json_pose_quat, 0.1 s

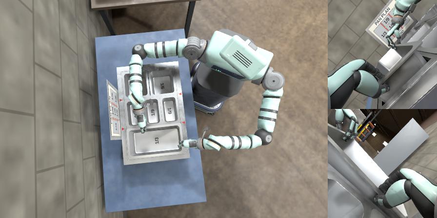R 625 -308 174, 35 27 -90, 79 43 44, 5, tips 12 29 104, 16 46 106, 3 46 105. L 615 -83 183, 21 -36 -91, -46 79 -42, 0, tips 11 -33 103, 16 -44 105, 1 -43 106. Base. Camera 623 -186 1349, -13 -6 -99, -40 92 0
{"right": {"position": [0.625, -0.308, 0.174], "rotation": [0.085, 0.490, 0.842, 0.210], "gripper": 0.005, "thumb": [0.012, 0.029, 0.104], "index": [0.016, 0.046, 0.106], "middle": [0.003, 0.046, 0.105]}, "left": {"position": [0.615, -0.083, 0.183], "rotation": [0.056, -0.254, 0.943, -0.207], "gripper": 0.000, "thumb": [0.011, -0.033, 0.103], "index": [0.016, -0.044, 0.105], "middle": [0.001, -0.043, 0.106]}, "base": [0.000, 0.000, 0.000]}

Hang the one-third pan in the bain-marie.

{"right": {"position": [0.622, -0.308, 0.176], "rotation": [0.086, 0.490, 0.841, 0.210], "gripper": 0.017, "thumb": [0.012, 0.021, 0.104], "index": [0.016, 0.053, 0.104], "middle": [0.003, 0.055, 0.105]}, "left": {"position": [0.615, -0.081, 0.185], "rotation": [0.057, -0.255, 0.943, -0.208], "thumb": [0.012, -0.048, 0.097], "index": [0.017, -0.033, 0.100], "middle": [0.005, -0.032, 0.099]}}
